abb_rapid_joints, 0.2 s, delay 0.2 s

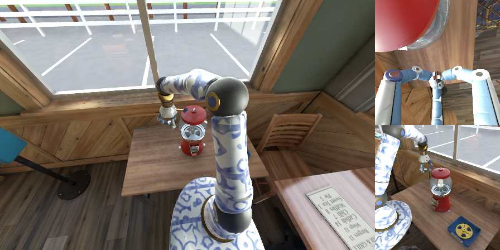R joints -2 28 27 92 -13 63 -108, 510 183 341, 0 1 -100, -77 64 1, 24, tips 0 -21 131, 17 9 131, -17 9 131. Torso joints 582. Base. Head -7 49. Camera 18 142 884, 66 -8 -75, -12 -99 0
MoveAbsJ [-1.8,28.0,27.2,91.7,-13.2,63.1,-108.3], vmax, fine, tool0;
g_MoveTo 23.8;
Set_thumb [0.0,-20.5,130.6];
Set_index [17.3,8.9,131.0];
Set_middle [-17.5,9.1,131.2];
Set_torso [581.8];
Set_base [0.0,0.0,0.0];
Set_head [-7.0,48.6];

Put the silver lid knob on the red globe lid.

MoveAbsJ [5.7,25.7,28.7,81.4,-12.0,75.8,-124.1], vmax, fine, tool0;
g_MoveTo 9.1;
Set_thumb [0.0,-13.6,126.6];
Set_index [6.4,3.9,124.9];
Set_middle [-6.5,3.2,124.2];
